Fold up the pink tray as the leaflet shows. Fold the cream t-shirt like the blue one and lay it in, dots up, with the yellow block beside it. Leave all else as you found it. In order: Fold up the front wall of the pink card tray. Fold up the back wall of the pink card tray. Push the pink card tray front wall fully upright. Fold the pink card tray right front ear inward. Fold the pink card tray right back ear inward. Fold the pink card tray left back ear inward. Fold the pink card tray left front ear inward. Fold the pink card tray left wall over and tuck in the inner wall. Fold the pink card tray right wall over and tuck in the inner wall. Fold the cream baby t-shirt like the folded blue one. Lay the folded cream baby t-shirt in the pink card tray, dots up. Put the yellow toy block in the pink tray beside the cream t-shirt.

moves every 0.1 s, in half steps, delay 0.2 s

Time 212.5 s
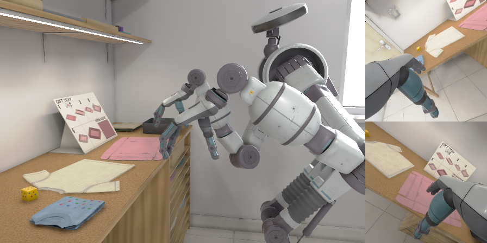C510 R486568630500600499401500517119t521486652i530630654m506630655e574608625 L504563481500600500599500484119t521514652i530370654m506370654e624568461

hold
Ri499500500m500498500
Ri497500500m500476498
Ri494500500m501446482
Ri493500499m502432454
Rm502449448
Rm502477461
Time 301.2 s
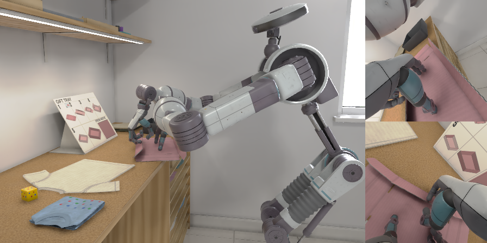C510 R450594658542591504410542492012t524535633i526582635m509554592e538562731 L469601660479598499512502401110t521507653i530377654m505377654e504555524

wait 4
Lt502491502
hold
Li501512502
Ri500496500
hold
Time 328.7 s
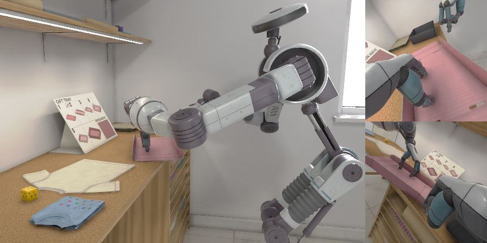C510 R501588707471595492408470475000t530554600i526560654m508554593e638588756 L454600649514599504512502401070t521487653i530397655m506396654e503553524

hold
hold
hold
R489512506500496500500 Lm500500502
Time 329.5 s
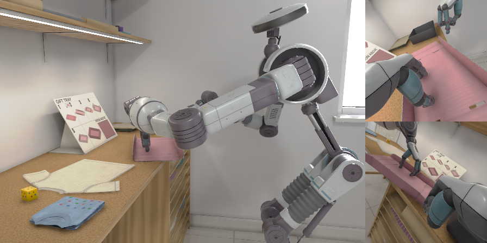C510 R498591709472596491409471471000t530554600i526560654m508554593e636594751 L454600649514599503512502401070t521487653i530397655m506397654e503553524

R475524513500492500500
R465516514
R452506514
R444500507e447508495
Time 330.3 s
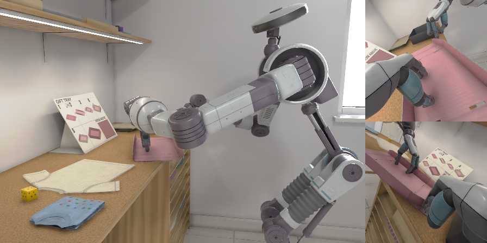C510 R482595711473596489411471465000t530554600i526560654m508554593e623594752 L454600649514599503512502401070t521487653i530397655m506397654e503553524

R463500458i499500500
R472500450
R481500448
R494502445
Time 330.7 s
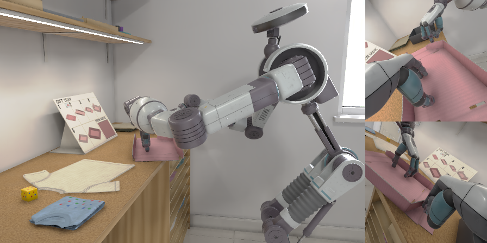C510 R473595702473596489411471465000t530554600i526560654m508554593e610597747 L454600649514599504512502401070t521487653i530397655m506397655e503553524

R502502446
R512502449
R519500454
R525502461 Lm499500501
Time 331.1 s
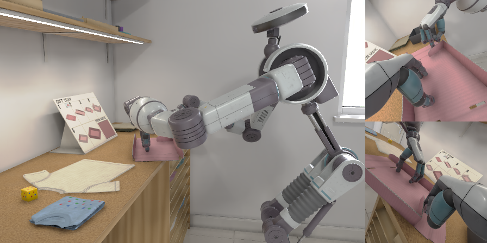C510 R473594691472596490411470466000t530555600i526560654m508554593e607601742 L454600649514599504512502401070t521487653i530397655m506397654e503553524

R527502470
R525502477
R521502485 Lm500500501
R511502491i500498499
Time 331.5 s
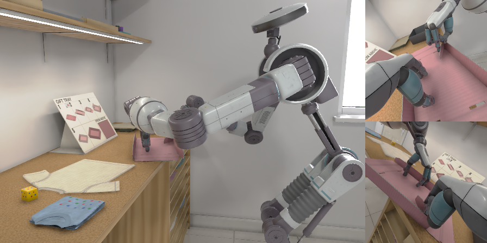C510 R479595684472595490411470466000t530555600i526560654m508554593e610603740 L454600649514599504512502401070t521487653i530397655m505397654e503553524

R503502497
hold
hold
Ri499501501
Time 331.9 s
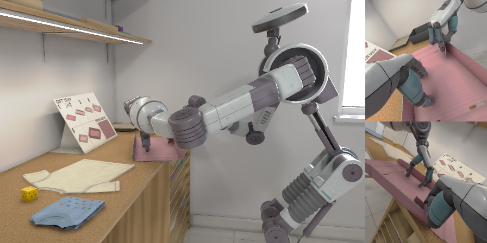C510 R481595683472596490411470466000t530555600i526559653m508554593e611603740 L454600649514599504512502401070t521487653i530397655m506397654e503553524

hold
Ri500499500
Ri500497499
hold
hold
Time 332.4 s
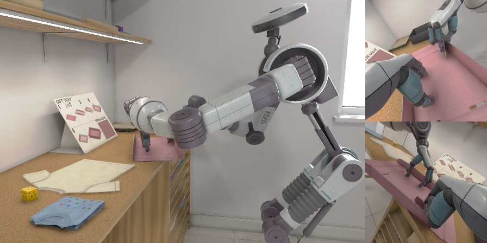C510 R481595683472596490411470466000t530555600i526560654m508554593e611603740 L454600649514599504512502401070t521487653i530397655m506397654e503553524

hold
hold
Ri500497499
hold
Rt501500500 Lm501500501
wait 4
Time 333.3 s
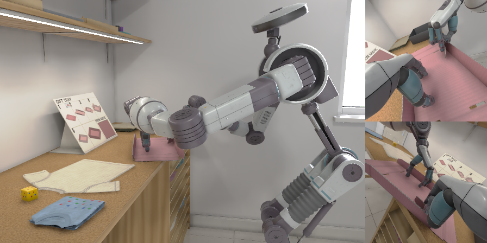C510 R481595683472596490411470466000t530555600i526560654m508554593e611603740 L453600649514599504512502401070t521487653i530397655m506397654e503553524

hold
Rt500501500 Lm500499501
hold
Rt499501500
hold
Lm499500501
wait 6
Lm500500501
hold
hold
hold
hold
hold
Lm501500502
hold
hold
Ri500499500
Ri500499500
Ri500499500
Ri500499500 Lm500500501
hold
Ri500499500
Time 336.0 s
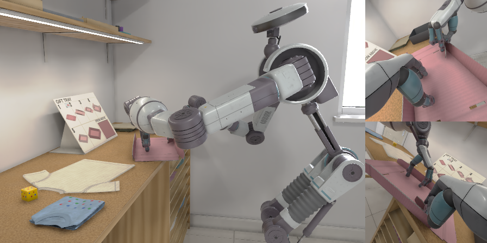C510 R481595683472596490411470466000t529555600i526560654m508554593e611603740 L453600649514599504512502401070t521487653i530397655m506397655e503553524

hold
Lm499499500
hold
hold
hold
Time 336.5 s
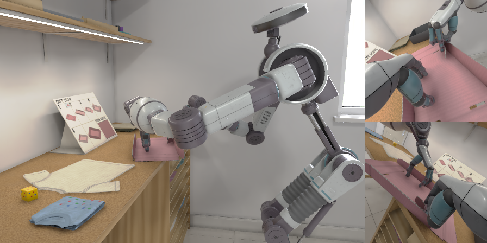C510 R481595683472596490411470466000t529555600i526560654m508554593e611603740 L454600649514599504512502401070t521487653i530397655m506397654e503553524

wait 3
Ri500498499 Lm500500502
hold
hold
Rt501500500i500499500
hold
Rt501501500
hold
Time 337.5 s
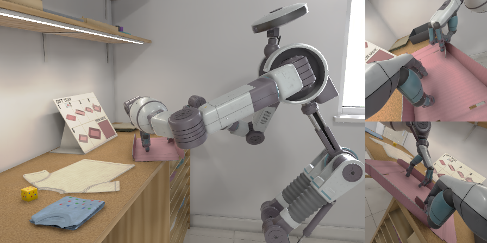C510 R481595683472596490411470466000t529554600i526559653m508554593e611603740 L454600649514599504512502401070t521487653i530397655m506397655e503553524

Ri500501500 Lm501500501
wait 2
R488484507e483498501
R476468515e465490505
R461460522500498500500t500501500e451482509
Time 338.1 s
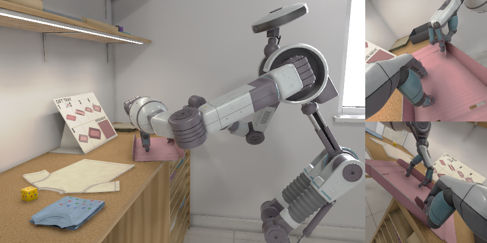C510 R481595683472596490411470466000t530554600i526560654m508554593e611603740 L453600649514599504512502401070t521487653i530397655m506397654e503553524

R451466525502496499500 Lm500500501
R436474529500494497500
R427484531502492496500
R419492533502490496500
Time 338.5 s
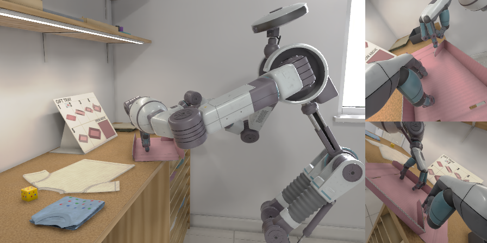C510 R472587687473596489411471464000t530554600i526560654m508554593e599599742 L453600649514599503512502401070t521487653i530397655m506397654e503553524

R416498533502490496500
R414500534502490496500
R416502533502490496500
R416502533502492496500 Lm499500501
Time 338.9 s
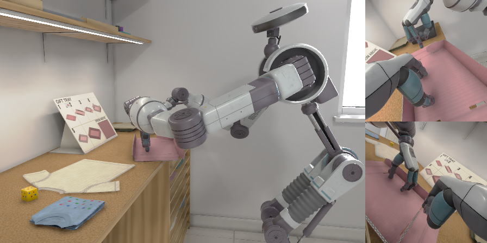C510 R455585694478597489413475457000t530554600i526559654m508554593e583592743 L454600649514599503512502401070t521487653i530397655m506397654e503553524

R416504533503492497500
R419508530503490497500
R424514524503492497500
R436526516503496497500
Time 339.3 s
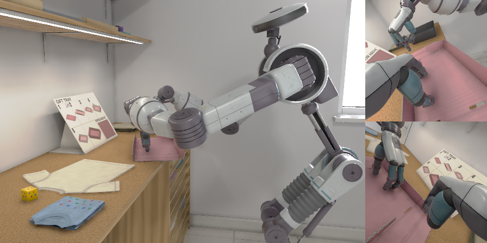C510 R440585699481598489416478451000t530554600i526559654m508554593e572587742 L454600649514599503512502401070t521487653i530397655m506397654e503553524

R449536508
R467544504 Lm500499501
R483544501
R508530506
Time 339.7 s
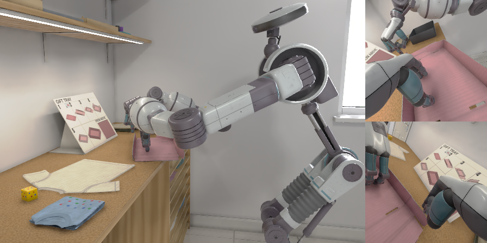C510 R427590703484598489418481447000t530554600i526559654m508554593e560582737 L454600649514599504512502401070t521487653i530397655m505397654e503553524

R529508513
R545498514
R552496507e545518517
R554496497 Lm500500502
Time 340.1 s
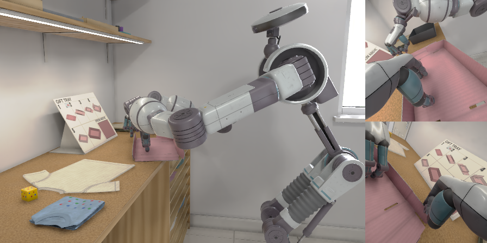C510 R429595704483598490417481447000t530554600i526559654m508554593e565585739 L454600649514599504512502401070t521487653i530397655m506396654e503553524

R554498484
R551498474i500501501
R545498466499498498500
R535498458
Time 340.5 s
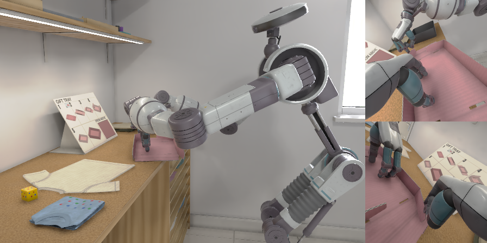C510 R440594703483598490417480447000t530554600i526560654m508554593e575588741 L454600649514599504512502401070t521487653i530397655m506397655e503553524

R527500452 Lm501499501
R517502448i499502501
R507502445
R495502447
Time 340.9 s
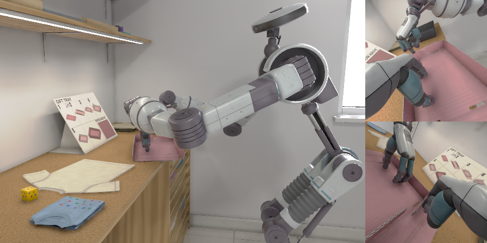C510 R448594694483598490418480447000t530555600i526561654m508554593e578591741 L454600649514599504512502401070t521487653i530397655m506397655e503553524

R489504452i500498499
R484504459i500497499
R481504467i500497499 Lm500499501
R481504477i499500500
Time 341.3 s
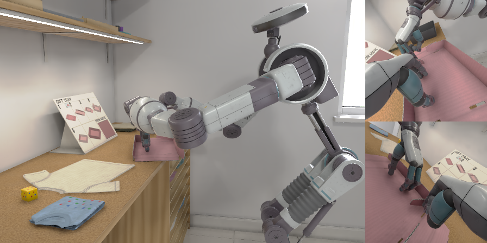C510 R447594684483598490418480447000t530555600i526561654m508554593e574593736 L453600649514599504512502401070t521487653i530397655m506397655e503553524

R484504484i500499500
R491502492i500499500
Ri500497499 Lm499500501
Ri500498499
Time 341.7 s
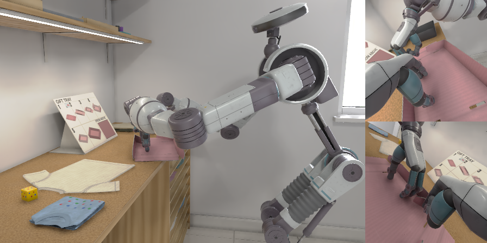C510 R444594679484598490418480447000t530555600i526560654m508554593e571593734 L453600649514599504512502401070t521487653i530397655m506396655e503553524

hold
hold
Ri500497499
Ri500498500 Lm500499500
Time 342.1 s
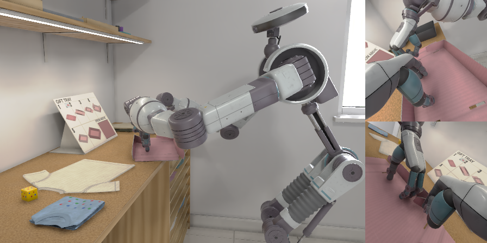C510 R444594679483598489418480447000t530555600i526558653m508554593e571593733 L454600649514599504512502401070t521487653i530397655m505397655e503553524

Ri500498499
Ri500501500
Ri500501500 Lm500500501
Ri500502501
